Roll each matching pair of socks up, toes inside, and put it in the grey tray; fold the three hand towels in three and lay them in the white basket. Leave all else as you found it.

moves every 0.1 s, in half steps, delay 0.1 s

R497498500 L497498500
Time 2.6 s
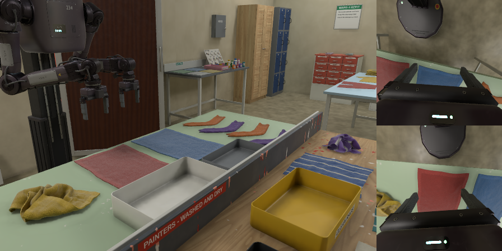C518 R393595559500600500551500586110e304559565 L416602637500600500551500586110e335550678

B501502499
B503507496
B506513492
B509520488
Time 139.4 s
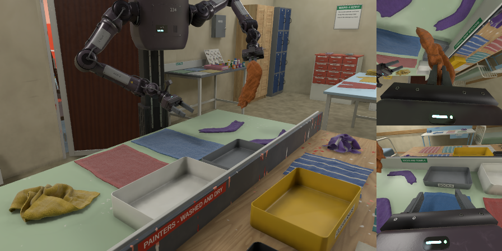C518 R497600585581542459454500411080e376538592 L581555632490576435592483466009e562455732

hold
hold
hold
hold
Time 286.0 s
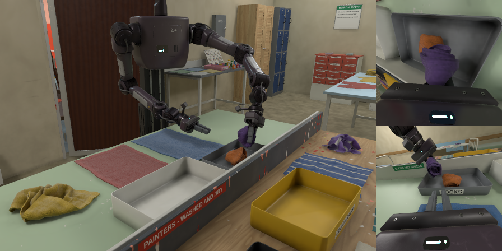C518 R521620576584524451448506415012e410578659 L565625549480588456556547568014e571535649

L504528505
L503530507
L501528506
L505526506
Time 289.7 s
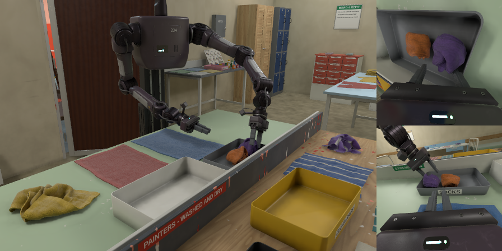C518 R521620576584524451448506414012e410578659 L572630557480588456556547569064e573537655

L503458520
L503460520
L502470518
L499478512
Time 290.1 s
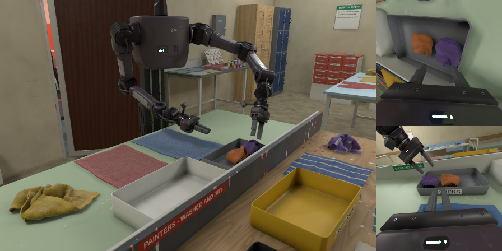C518 R521620576584524451448506415012e410578659 L574621561480588456556547569064e578532661

L498488506
hold
L496498502
hold
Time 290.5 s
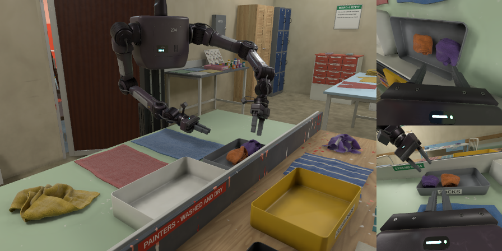C518 R521620576584524451448506415012e410578659 L574618563480588456556547569064e579531663

hold
L497498500
hold
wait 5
Re491506486
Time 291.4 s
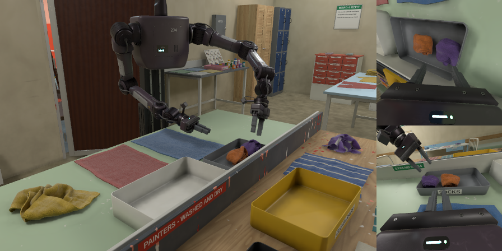C518 R521620576584524451448506415012e410578659 L574618563480588456556547568064e579531663

hold
Re492504487
hold
hold
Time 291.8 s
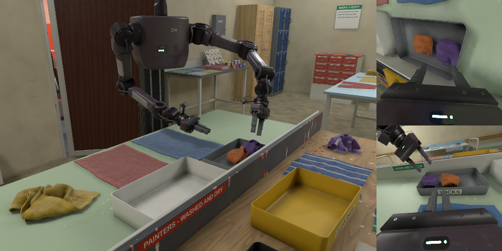C518 R521620576584524451449506414012e407579657 L574618563480588456556547568064e579531663

hold
B498496505
B495486517
B491472534
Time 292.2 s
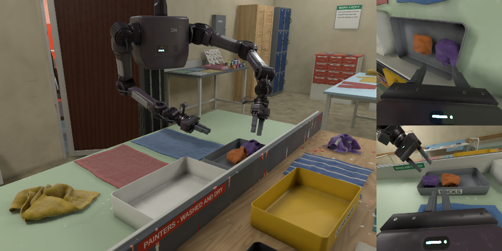C518 R521621576584524452449506414012e407579656 L575619564480588456555547569064e578531664

B487459549
B484450560
B482445565
B482445566
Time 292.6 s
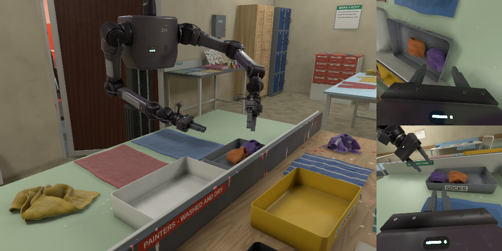C518 R515620584591524466464506407012e392579646 L570618580488588453543547577064e562531678

B484448563
B486455556
B489465543
B493478527
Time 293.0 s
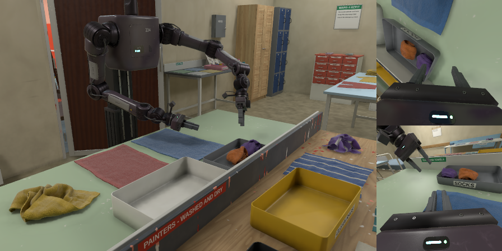C518 R508620592596524483481506402012e376579630 L563618598497588452529547584064e535531692

B497492511
hold
hold
hold
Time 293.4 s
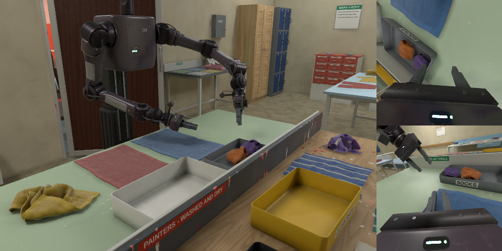C518 R508621593596524486484506401012e372579625 L562618601498588452526547584064e528531695

hold
hold
hold
hold
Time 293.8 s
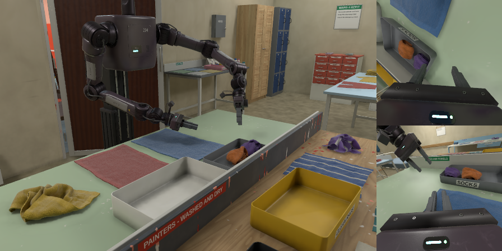C518 R507620593596524486484506401012e372579625 L562618601498588452526547584064e528531696

hold
hold
R495496494496500505534 L494498498501506498495
R491494486493500510500e505498511 L487498493502512497500
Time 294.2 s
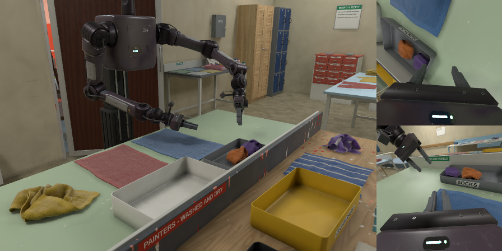C518 R508620593596525486484505401012e372579625 L562618601498588452526547584064e528531696

R488492479488498516500e507496517 L483498490504520495500
R487490473485498524500 L480498490506526495500
R489492467483498527500 L480500490508532496495
R489494465482498529500 L479500488506534495500
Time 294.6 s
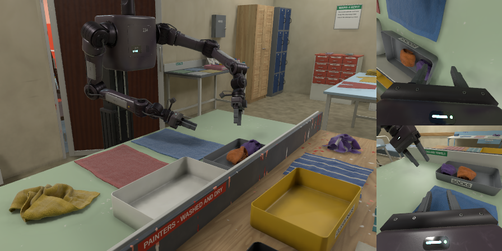C518 R505619588591537484485494401044e372578628 L558619599493589456542543580054e529530692

R489494465482498529500 L477500488506532495495
R487494466480498528500 L477500491507532493500
R487494466480500528500 L479502492507534493497
R489496465482500529500 L480502490506534495500
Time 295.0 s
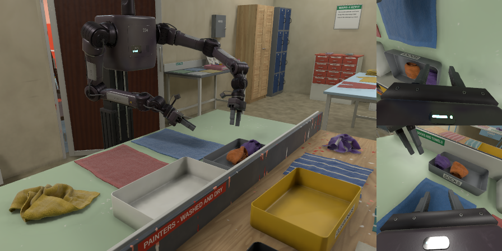C518 R503618580582553479490476403046e373579625 L554619597486592463563537569046e529528684

R490498466482498529500 L480502490506532495500
R491498464482498529500 L480502490507532493500
R490498466482498529500e528512451 L479502492507532493500
R490500466481498530500 L481502492506532495500
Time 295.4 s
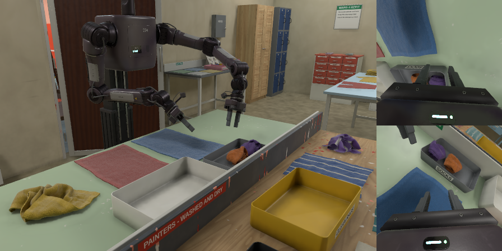C518 R502618573569567471498462408046e378582620 L550620594482594472580530552046e528526676

R491500464481500530500 L482504494507534493500
R491500464482498529500 L482504494507534493500
R492500467486494527500 L483504493507532493500
R493502468493490527500 L483504493506532495500
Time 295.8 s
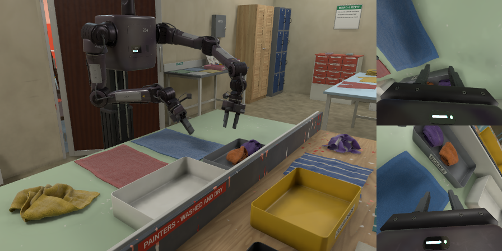C518 R500618565554576462510450414046e385584607 L547621593481596482592524531046e526525667

R497504466501484526500 L482504494506532495500
R500506466507480525500 L484504495507532493500e479492450
R503508465508478523500 L484506495507534493500e477490454
R504508464508476523500 L485506497505534494500e478496459
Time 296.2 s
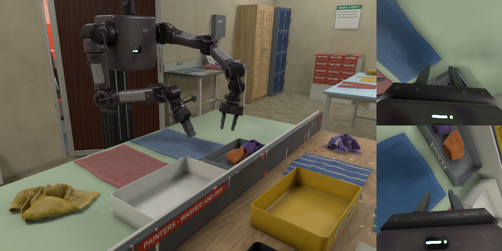C518 R501620557542585469531455416046e392583599 L544623591482598492598519508046e523523657

R504510464508476526500 L485508497502534494500
R506512465508478526500 L485512497502532494500
R503516468508478523500 L485516497502532494500
R502516470508478523500 L485518497502534494500
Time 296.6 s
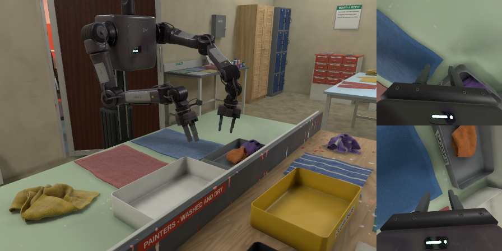C518 R502623549529594482553468421046e403581596 L542626590485599498598514483046e519522651

R502518474508478523500 L485520497499534494500
R501518478508478523500 L487522498499534494500
R498520486510476524500 L488524499502534494500
R496524492510478524500 L490524497502532494500
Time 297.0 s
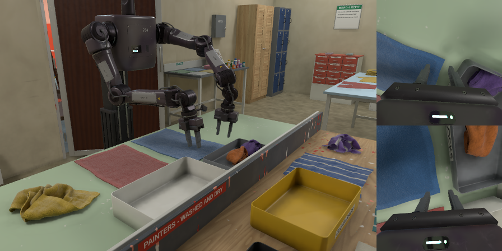C518 R503627543514599492570484431046e413577590 L539631589489599502590510458046e516524647

R494532498511488523500 L488524496499530494500
R493538503513496519500 L488522499499528494500
R494532505512498514500 L493514503501520496500
R496522505509500509500 L493508503500512497500
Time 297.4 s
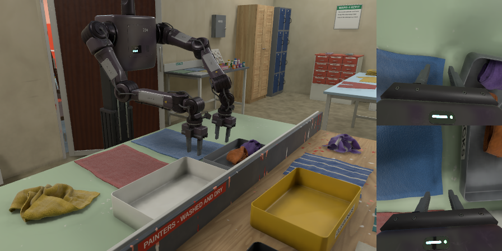C518 R502635543498600502577503436046e422572585 L537636587494600504579507439046e512526643

R498510503504500505500
hold
R496498502
hold
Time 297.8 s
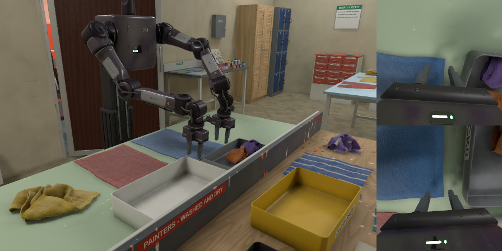C518 R502637543494600505577507437046e426569584 L537637587495600504577507437046e512527642

hold
hold
L498498506
L498496506
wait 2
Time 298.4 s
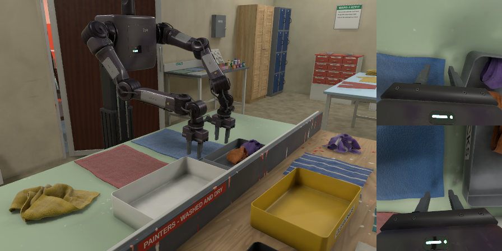C518 R502637543494600504577507437046e425570584 L537637588495600504577507437046e512527643

hold
R493502503 L495502504
R489508502 L490508503
R486514502 L488516503
R487518501 L488520503502502501500
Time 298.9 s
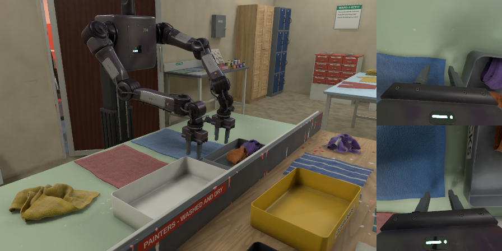C518 R501638543494600504577507437046e425570584 L537638588495600504577507437046e512527643

R492522501 L492522504
R496522502 L496520502
R498516503 L498516503
R499508502 L496508502
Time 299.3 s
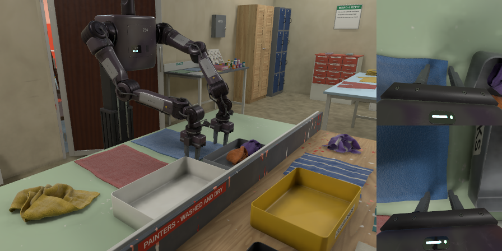C518 R499643543494600505577507437046e424571585 L536643588494600505577508436046e508532640

L496502505
hold
R499502502
hold
R499502502500500500495 L496502505501500498495
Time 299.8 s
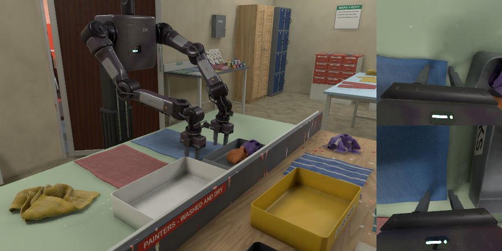C518 R499644543495600504577507437046e425570585 L536644587494600504577507436046e506533639

hold
hold
hold
hold
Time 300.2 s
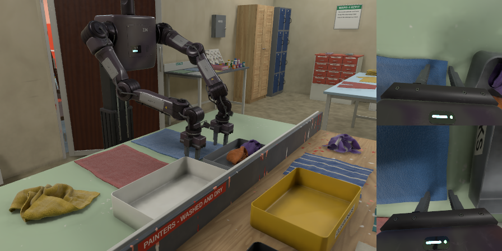C518 R499644543495600504577507437046e425570585 L536644587495600505577507436046e506533639

R496502502500500500495 L495502506500500500495
hold
R497502500500500500495 L496502505500500500495
hold
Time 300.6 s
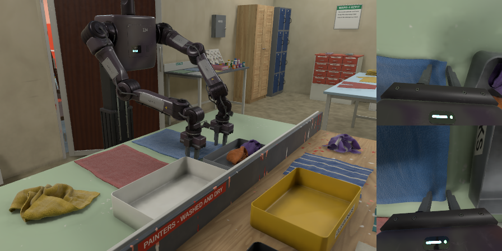C518 R499644543495600504577507437036e425570585 L536644587495600505577507436036e507533640

R499502502498500499495 L496502505500500500495
hold
R497502500500500500495 L499502504500500500495
hold
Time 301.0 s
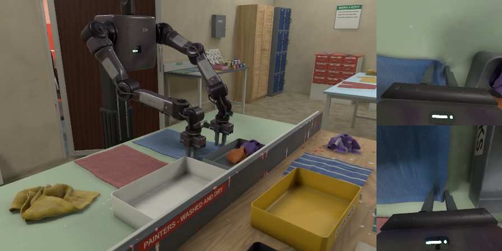C518 R499644543495600504577507437027e425570585 L535644587494600505577507436027e506533639

R499502502500500500495 L498502503498500499495
hold
R499502502498500499495 L498504503500500500495
hold
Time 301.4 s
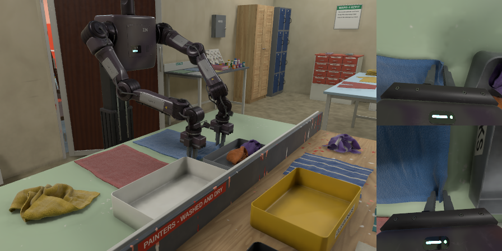C518 R499644544494600505577507437017e425570585 L535644587494600505577507436018e507533639

R497502500500500500496 L498502503498500499496
hold
R497504500500500500497 L498504506500498500497
hold
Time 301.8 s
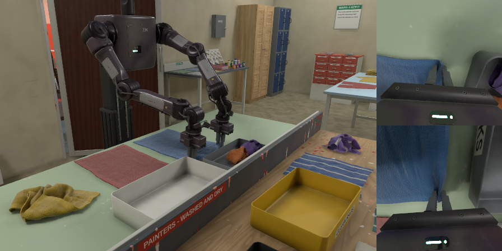C518 R499644544494600504577507437011e425570585 L535644587494600504577507436012e507533640

L496504505501500498497
hold
R497504500500502500497
R497504500500502500505
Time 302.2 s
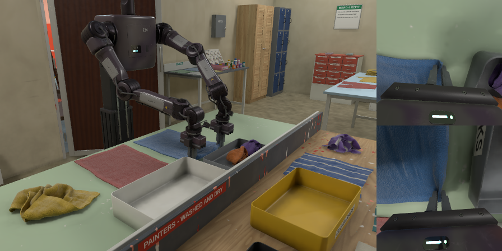C518 R499644543495600504577507437009e425570585 L536644587495600505577507437010e506534639

R496504502500500500505 L496504505500500500497
L496504505500500500505
L496504505498500499505
hold
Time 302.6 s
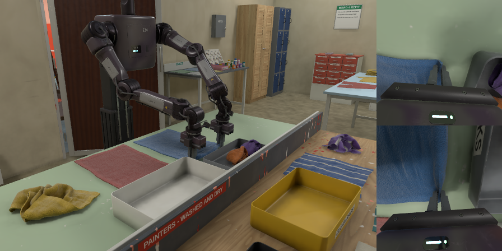C518 R499644543495600505577507437008e425570585 L536644587495600505577508437009e505534639

L496504505499500502500
hold
hold
hold
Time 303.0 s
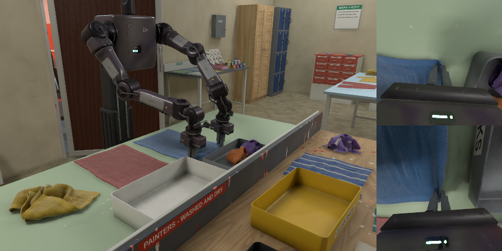C518 R499644543495600505577507437007e425570585 L536644587494600505577508436008e506533639

hold
R496496502498500499500 L494498508500500497500
R493486503497500498500 L493488510498500496500
R489474505495500496505 L489476512495500496505
R486464509496500495500 L487466515494500495505
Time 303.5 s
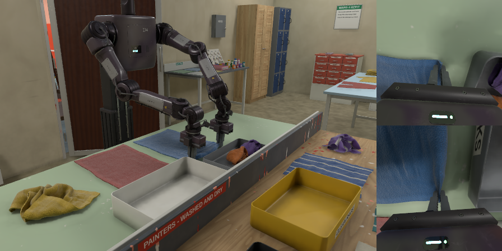C518 R499643543496600504577505436006e423571585 L535643588496600504577506436006e509531641

R483460513495500494500 L484460515493500493500
R479462515493500493500 L481460516494498491505
R477464515493500493500 L479462519496498492500
R475466517493500493505 L476466520495500494500
